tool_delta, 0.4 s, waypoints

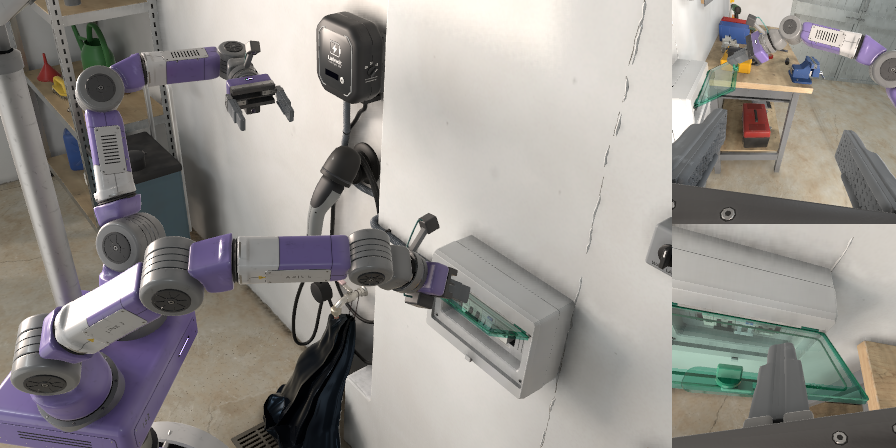R 216 753 924, 74 59 34, 63 -42 -66, 0. L -144 602 1308, 40 22 -89, -91 0 -41, 94. Camera 1891, 0 55 83, 100 0 0

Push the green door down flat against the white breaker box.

R432466528499504473501 L499498501500500500500
